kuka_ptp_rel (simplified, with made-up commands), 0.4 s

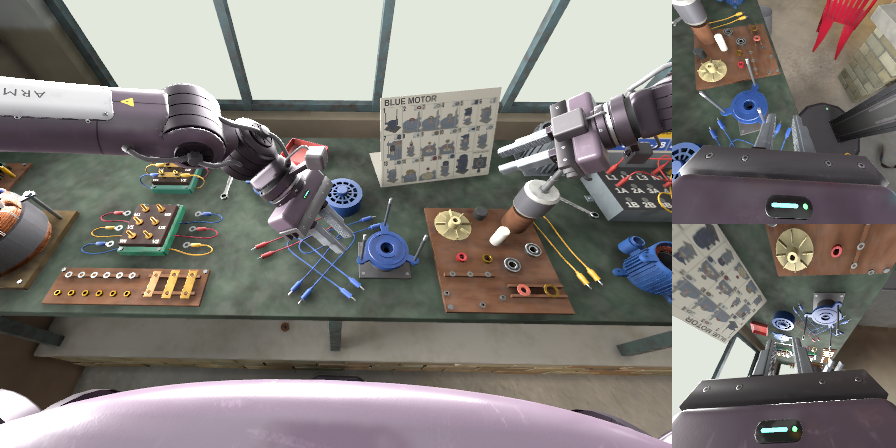R joints 134 78 -124 104 -59 35 38, 510 -284 255, 28 61 -74, -96 10 -28, 24. L joints 120 43 -127 119 -24 35 -111, 383 2 181, -23 -66 -71, -94 33 0, 23. Torso joints 637. Base. Head 2 55. Camera 127 2 589, 58 2 -82, 4 -100 0

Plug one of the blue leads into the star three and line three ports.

R: PTP_REL {A1 0.08, A2 0.05, A3 0.03, A4 0.02, A5 -0.11, A6 0.02, A7 -0.02}
L: PTP_REL {A1 -19.18, A2 -0.52, A3 0.65, A4 -8.93, A5 7.72, A6 -0.31, A7 -11.67}
SET_base({forward 0.1, left 0.3, turn_left 0.01})
